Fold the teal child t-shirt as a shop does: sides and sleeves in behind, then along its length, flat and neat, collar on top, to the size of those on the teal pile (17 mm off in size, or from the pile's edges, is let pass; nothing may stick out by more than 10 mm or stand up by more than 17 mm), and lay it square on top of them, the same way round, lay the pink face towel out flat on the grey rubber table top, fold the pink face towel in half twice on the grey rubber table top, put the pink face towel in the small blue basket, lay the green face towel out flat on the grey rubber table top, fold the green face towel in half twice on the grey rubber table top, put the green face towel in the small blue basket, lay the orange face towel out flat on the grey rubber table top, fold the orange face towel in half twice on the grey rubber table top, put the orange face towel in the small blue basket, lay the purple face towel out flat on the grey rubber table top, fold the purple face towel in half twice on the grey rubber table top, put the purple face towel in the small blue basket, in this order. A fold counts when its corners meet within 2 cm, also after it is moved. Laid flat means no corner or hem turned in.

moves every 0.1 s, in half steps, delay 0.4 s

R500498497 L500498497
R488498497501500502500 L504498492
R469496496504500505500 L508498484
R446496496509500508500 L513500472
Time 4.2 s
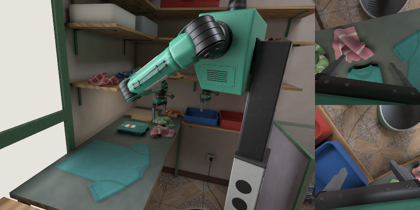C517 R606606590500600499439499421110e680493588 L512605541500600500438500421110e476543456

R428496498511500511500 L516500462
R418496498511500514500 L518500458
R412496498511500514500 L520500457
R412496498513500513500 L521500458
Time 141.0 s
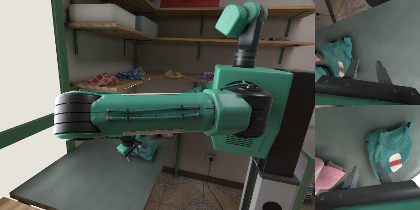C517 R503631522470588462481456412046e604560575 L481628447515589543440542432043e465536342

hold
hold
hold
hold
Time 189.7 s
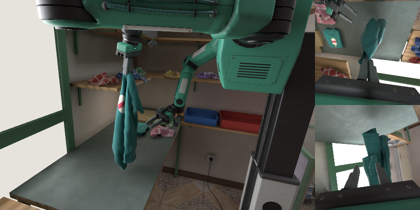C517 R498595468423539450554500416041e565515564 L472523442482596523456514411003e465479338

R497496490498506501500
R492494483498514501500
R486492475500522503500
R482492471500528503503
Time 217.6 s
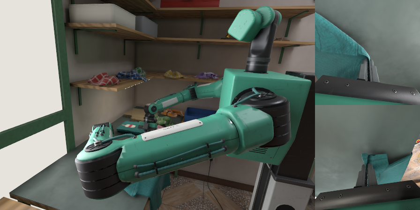C517 R490636495488591459596500472003e573565566 L453633432507597525404500528003e477560332

B532499501
B523500500
B512500500
hold
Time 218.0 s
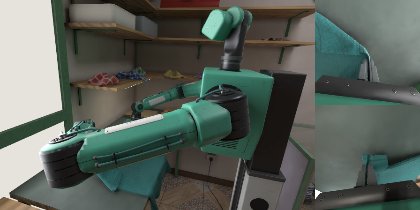C517 R469636501489591459596500472003e553565572 L432633438507597525404500527003e457560338

hold
hold
hold
hold
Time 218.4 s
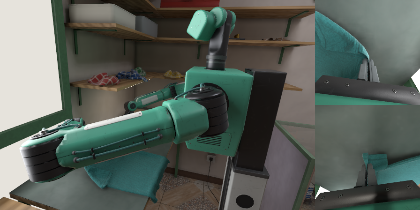C517 R458636504489591459596500472003e542565575 L422633441507597525404500527003e447560341

hold
hold
hold
hold
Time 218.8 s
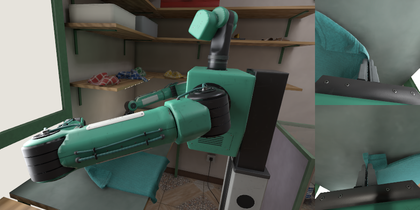C517 R459635504488591459596500472003e542565575 L423633441507597525404500527003e447560341

R490500503 L488502504
R476502508 L475504510
R464506515 L463508514
R456508519500502500500 L457510516500502500500
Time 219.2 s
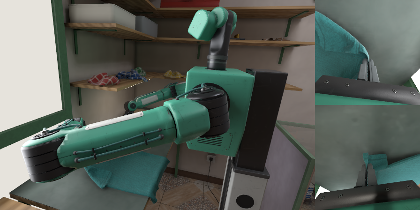C517 R459636504489591459596500472003e542565575 L422633441507597525404500527003e447560341

R454510516499502498500 L454514516499502498500
R455510514498500494500 L454516516498500494500
R457512513497500487500 L454520513496500488500
R459512512496500485500 L457520510496500485500
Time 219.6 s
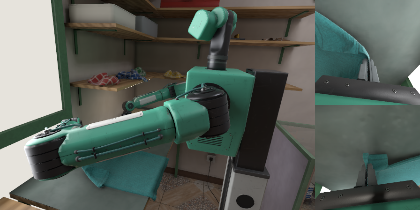C517 R454637506489591459596500472003e539566574 L417634443507597525404500527003e446561345

R466510509497500487500 L468516507496500488500
R478506504497500490500 L481510505497500492500
R491502502 L493504501499500496500
hold
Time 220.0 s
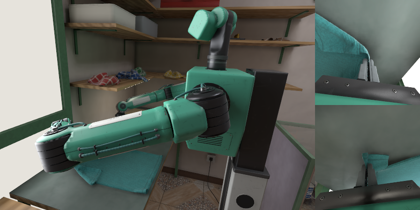C517 R444640509493590458596494472003e531569569 L407638447513596523404506528003e445564355

hold
hold
hold
hold
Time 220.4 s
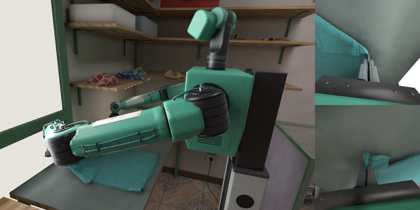C517 R438642511500590455595486472003e525570565 L401641448520596521405513528003e446566364

hold
hold
R497500500502502499506 L497502500500500503506
R492504503500502497520 L493504501501500507521
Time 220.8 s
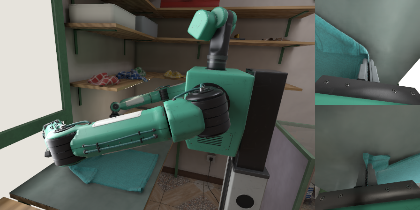C517 R438642511500590456595486472003e525570565 L401641448520596521405514528003e446566364

R490504503499500496500 L491504502503500510500e498496504
R490498503499500496509 L490500500504500512509
R495482504503500500500 L494482499504500512500
R501466504508500507508e497476510 L499464496504500515507
R502452503510500510500 L502448493504498515500
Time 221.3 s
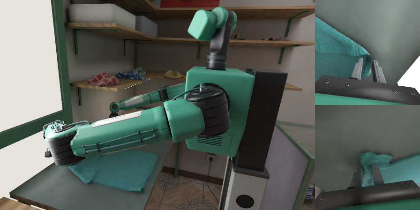C517 R437643512501590456595485472023e524571564 L400642448517596522405510528024e446567365

R502446503510504510500 L506444488504496512500
R505458504508516507500 L505454484505490506500
R506472505505526504500 L506468478506480501500
R510480503504532502500 L508476471503476498500
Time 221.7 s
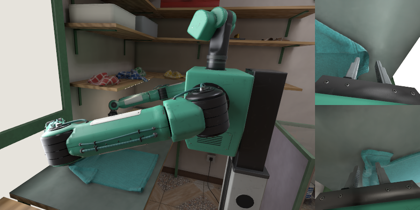C517 R435638513500591459595487471041e522568564 L399637448507597524404500528040e445563360

R514480502504532502500 L510478464503476498500e504486459
R520482502504532502500 L510478454505476496500e506484452
R522484503504534502500 L509480447505476496500
R526486505504534502500 L509484440505476496500
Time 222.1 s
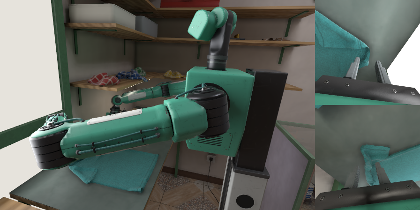C517 R436630514490593465590493458041e527563569 L400629445500596528402495517040e445559351

R531488504504532502500 L508488435503476498500
R535490503502532503500 L510490429503474498500
R536492505502532503500e528490513 L512492427505476496500
R531496504504526502500 L509496437503482498500
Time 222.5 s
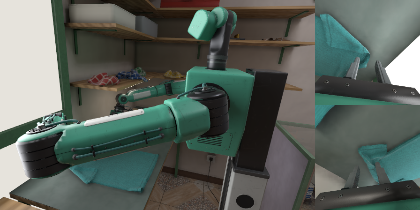C517 R440627515481594471577496436041e533561573 L402625434497595530400497499040e447556339

R521496501503516500500 L506496455502488499500
R511500501500508500500 L503498478502494499500
hold
hold
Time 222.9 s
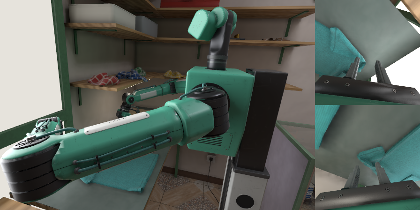C517 R448625516473594479559499419041e540559576 L403623419493594532402500481040e452555323

hold
hold
hold
hold
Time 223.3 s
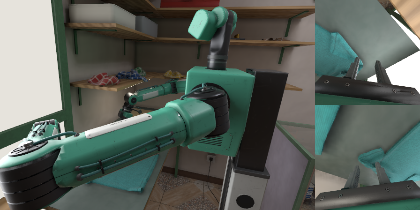C517 R449625516472594481555500416041e543558577 L404623415493594533403501477040e455554318

L503498500
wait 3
R501498492502506499500 L505498504500492500500
R498498484502514499503 L510498510500484500497
R496498478499520498500 L512498516500476497500
R493500475499524498500 L513500520500470497500e489494519
R491502472499526498500 L516502523500468497500e487494523
